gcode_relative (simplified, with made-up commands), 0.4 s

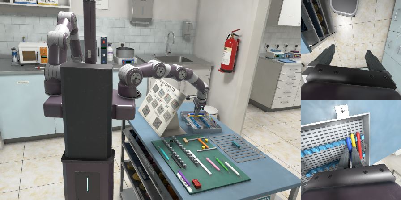R 400 -670 54, 31 4 -95, 94 12 31, 11. L 386 148 199, 0 0 -100, 0 100 0, 94. Base. Camera -1230 -185 776, 93 -9 -36, -7 -100 7

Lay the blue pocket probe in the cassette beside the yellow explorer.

T1 G91 G1 X0.3 Y0.2 Z-8.0 A0.4 B0.4 C0.5 S0.3
